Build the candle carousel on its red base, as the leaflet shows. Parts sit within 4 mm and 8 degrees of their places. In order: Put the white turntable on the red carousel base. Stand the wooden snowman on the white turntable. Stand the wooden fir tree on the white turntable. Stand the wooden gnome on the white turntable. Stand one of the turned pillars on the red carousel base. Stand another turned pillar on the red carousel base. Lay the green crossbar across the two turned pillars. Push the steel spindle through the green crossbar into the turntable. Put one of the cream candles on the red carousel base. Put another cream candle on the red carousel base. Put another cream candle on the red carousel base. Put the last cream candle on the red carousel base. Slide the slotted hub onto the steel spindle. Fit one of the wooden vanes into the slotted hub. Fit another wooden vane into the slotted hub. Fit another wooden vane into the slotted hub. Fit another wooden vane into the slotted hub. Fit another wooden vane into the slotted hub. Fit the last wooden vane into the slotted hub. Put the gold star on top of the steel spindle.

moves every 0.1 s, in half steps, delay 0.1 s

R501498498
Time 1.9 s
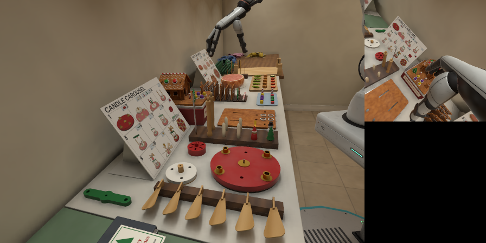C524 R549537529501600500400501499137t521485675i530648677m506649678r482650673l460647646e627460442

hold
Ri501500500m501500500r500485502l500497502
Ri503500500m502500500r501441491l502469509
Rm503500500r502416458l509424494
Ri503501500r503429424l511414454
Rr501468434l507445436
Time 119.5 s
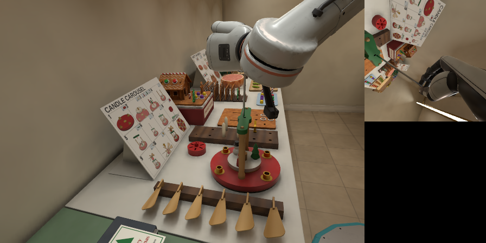C524 R535523407555502584416505554001t521554677i534577678m508576678r486561579l469559572e618471363

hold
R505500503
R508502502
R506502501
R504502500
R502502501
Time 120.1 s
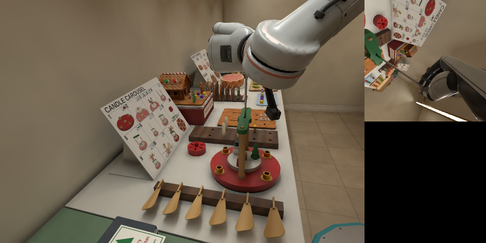C524 R536523407554502584416505554001t521554677i534577678m508576678r486561579l469559572e619471363

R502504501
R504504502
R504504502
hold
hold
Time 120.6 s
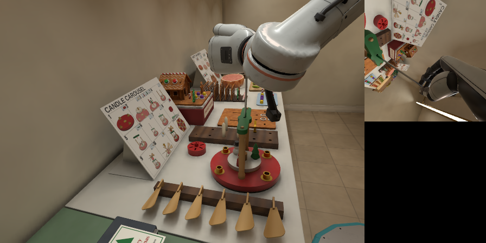C524 R536524407554502584416504554001t520554677i534576678m508575678r486561579l469559572e618471363

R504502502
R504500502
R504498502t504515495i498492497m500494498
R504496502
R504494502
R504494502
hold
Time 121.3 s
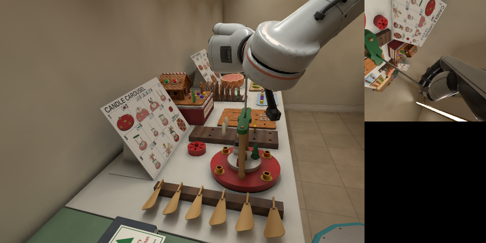C524 R536523407555502584416505554001t521554676i533576678m509576678r486561579l469559572e619471363

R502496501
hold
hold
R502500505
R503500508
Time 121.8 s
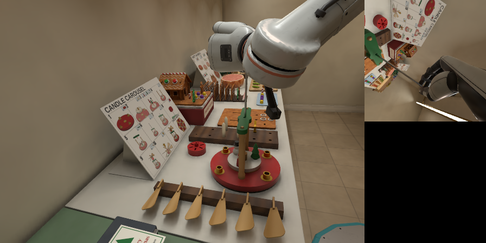C524 R536523407555502584416504554001t521554676i533576678m509576678r486561579l469559572e619471363

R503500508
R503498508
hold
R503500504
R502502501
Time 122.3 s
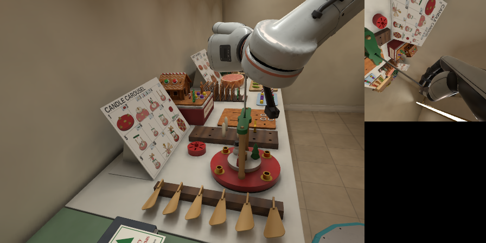C524 R536523408555502584416505554001t521554676i533576678m509576678r486561579l469559572e619471364

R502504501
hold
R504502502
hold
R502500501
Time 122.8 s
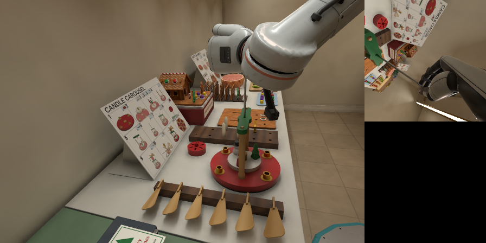C524 R536524408555502584416505554001t521554676i533576678m509576678r486561579l469559572e619471364

hold
hold
R503506499501500498500
R499514497
R497524496504500497500
R497532496504500497500
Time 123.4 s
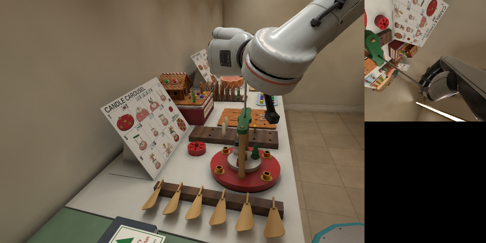C524 R535527408555501584416505554001t521554676i533576678m509576678r486561579l469559572e616473363

R501542498
R502548501
R502554501
R502558501
R504556502
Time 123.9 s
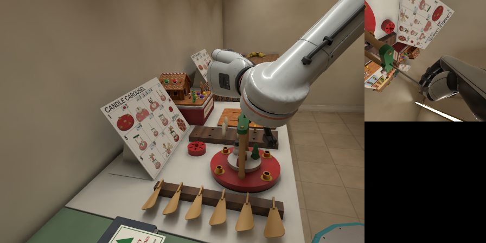C524 R535540407555499584416505555001t521554676i533576678m509576678r486561579l469559572e611478361

R504554502
R504544502
R502538501
R501526503
R501516503
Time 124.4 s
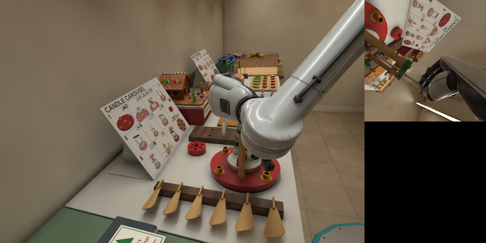C524 R535553407555499584416505555001t521554676i533576678m509576678r486561579l469559572e606484359

R504510502
R504506502
R502502501
R502500501
hold
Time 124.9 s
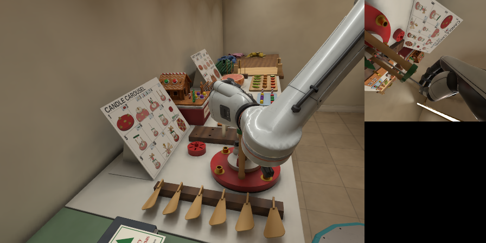C524 R535555407555499584416505554001t521554676i533576678m509576678r486561579l469559572e606484359

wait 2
R503500504
R502502505
R503504504
hold
R504502502
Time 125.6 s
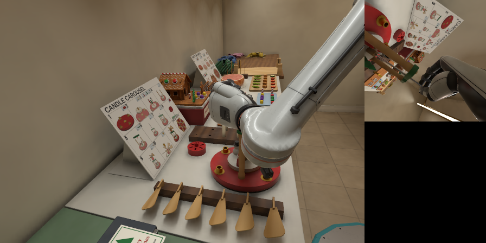C524 R535556407555499584416505554001t521554676i533576678m509576678r486561579l469559572e605485359

R502504501
R502504501
R502502501
hold
R503500504
Rm499493496
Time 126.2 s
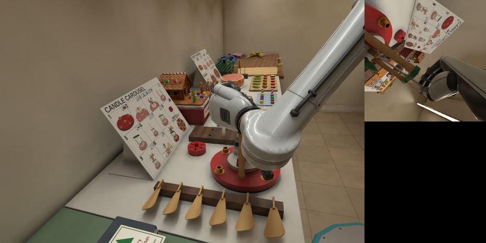C524 R535557407554499584416505554001t521554676i533576678m509576678r486561579l469559572e605485359

hold
hold
R502502501
R503506499502500501500
R503512499
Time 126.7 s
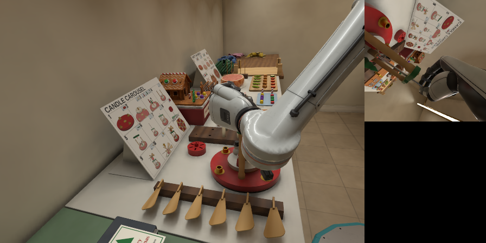C524 R535558407555499584416505554001t521554677i533576678m508576678r486561579l469559572e604486359

R502514501
R502512501
R504512502
R504512502
R501508503t502511497i499494498m500495498
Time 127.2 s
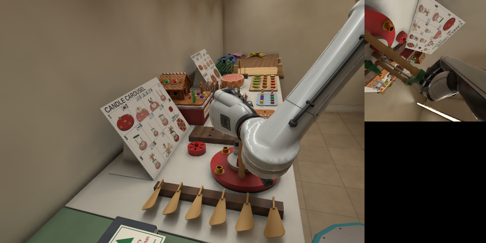C524 R535562407555499584416505555001t521554677i533576678m508576678r486561579l469559572e603488358

R501502503t501504499i500498499m500498499
Rt500499500i500501500m500501500
Rt500499500i500502500
Rt500498500i500502500m500502500
Rt500498500i500502500m500502500
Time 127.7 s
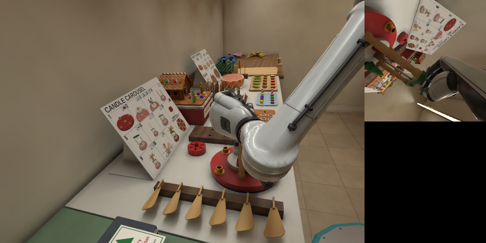C524 R535563407555499584416505555005t521552677i534578678m509577678r486561579l469559572e603488358

Rt501495500i500506500m500507500r500499502l500499502
Rt500495500i500508500m500509500
Rm500507500r500497509l501497507
Ri500503500r500498506l501498504
Rr500496506l501498508
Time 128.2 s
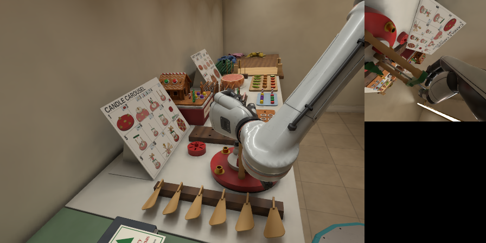C524 R535563407555499584416505555019t521546677i534587678m509587678r486558586l469556578e603488358

Rr500498505
Rl501499506
R499496497r500500503
R497494492r500501502
R493492487r500501502
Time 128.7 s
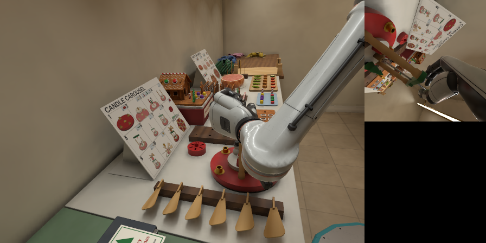C524 R535562406555499584416505555020t521546677i534586678m509587678r486556592l470555585e603488358

R492488485
R490488484
R490488484
R493492487
R496494494
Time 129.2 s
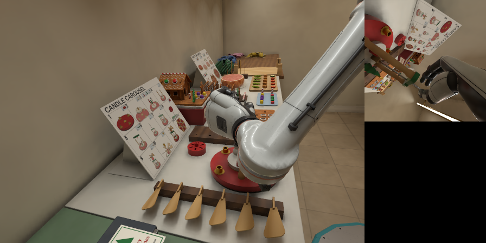C524 R532560402555499584416504555020t521546677i534586678m509587678r486557593l470555585e602490356

R498496499
hold
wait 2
Rt500494501i500509502m500496496
Rt500475504i498529505m499480479
Rt500458502i496547502m499472452
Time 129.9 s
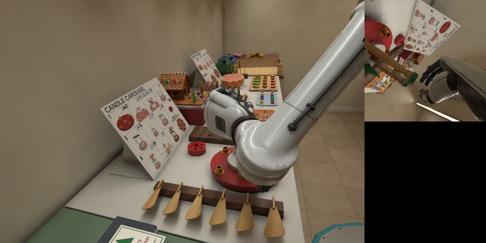C524 R531559401555499584416505555024t521543677i534592679m509584675r486557593l470555585e602490356

Rt501453498i493546497m499481440
Rt501462495i493533494m501495456
Ri492516495m502501479
Rm501501493
Rm500502495
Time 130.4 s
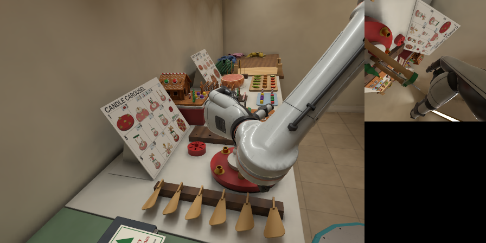C524 R531559401555499584416504555097t522486676i523648677m509560609r486557593l470555585e602490356

Rt500499500m500502497
R504496502t500502501i500491502
R504486502t500508501i500485502
R502474505t500512501i500483501
R502470514497500501500t499512500i499487500
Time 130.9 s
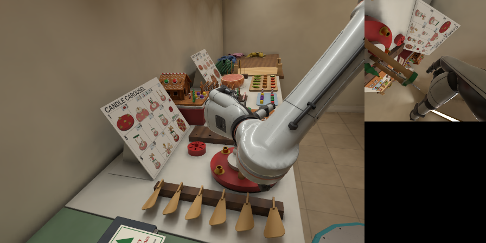C524 R531558401554499584416505554087t522490677i522636678m509562606r486557593l470555585e603488356

R503470526496502503500t499512500i499488500
R500476536496504504500t500513500i500487500
R500484540492504507500t500513500i500488500
R501490543491504509500t500512500i500488500
R502494541488504510500t500511500i500488500
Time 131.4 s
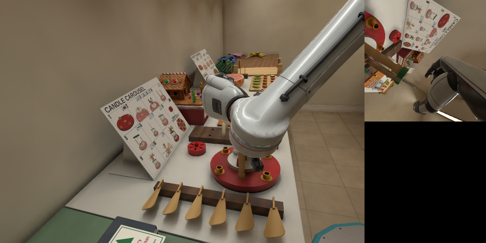C524 R531552409557505582418504557057t521511677i521616678m509562606r486557593l470555585e605484362

R501494543487506513500t500511500i500488500
R500496545486508515500t500510500i500488500
R500498545483508516500t500510500i500488500
R501498543482508518500t500510500i500488500
R502500541481508520500t500510500i501487500
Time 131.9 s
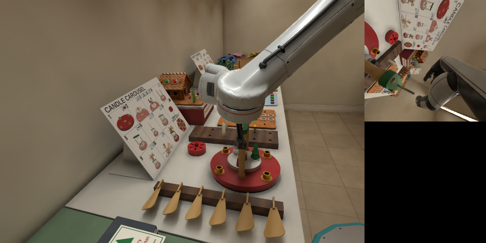C524 R531553421561524576422503562032t521527677i521597678m509562606r486557593l470555585e608480369

R502504541481508520500t500511500i501489500
R501506543483508521500t500511500i500494500
R502508541483510521500t500511500i500497500
R502510541483510521500t500507500
R503512539483508521500t500502499i500495499m500500499r500500499l500500499
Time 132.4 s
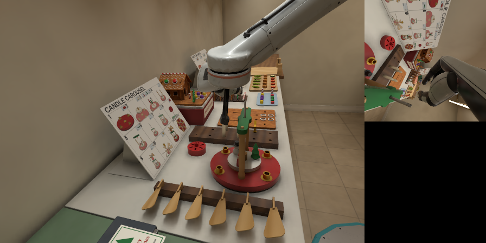C524 R530556432561547564428500569009t521543677i522585678m509562606r486557593l470555585e610476376

R504514538484508523500t500501500i500500499m499500500r500500501l500501500
R505514538484508523500t500501500i500499500m499500500
R505518538485508521500t500506499i500496499m500500498r500501499l500500499
R504518538487510522500t501511497i502491497m501499495r500500496l501500496
R503518535486510524500t500499500i500502500m501500500r499500500l501500500
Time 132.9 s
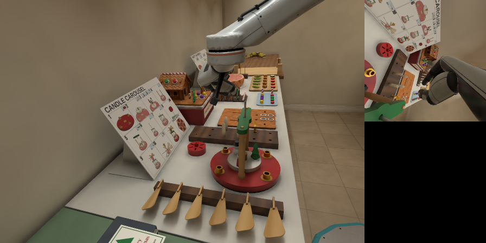C524 R530562441555567550434498575002t522548676i523580677m508562604r486557593l470556584e614473382

R504520533486508524500t500498501m500500502r500500502
R505522534487508525500i498508502
R505522534488510523500i499503501r500500501l500500501
R506524532488510523500
R504524531487510525500
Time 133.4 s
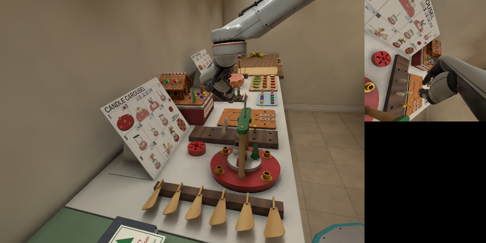C524 R530570450544583535443496582004t522548676i522584678m509562605r486557594l470556585e618471388

R505526530487508525500
R507532530489510526500
R509544531490510529500
R506554532490510529500
R506556528491508522500
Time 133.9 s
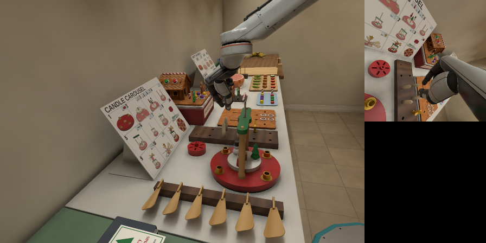C524 R530581458525595521452493587004t522548676i522584678m509562605r486557594l470556585e621469394

R504554518494506517500
R504544509497504510500
R503530504
R502516501501500503500
R504508500
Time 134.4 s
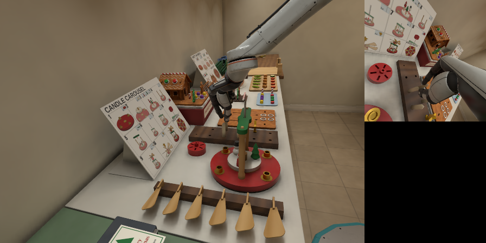C524 R530593461516597516457493590004t522548676i522584678m509562605r486557594l470556585e619471396

R503504499
hold
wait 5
R501498498
hold
hold
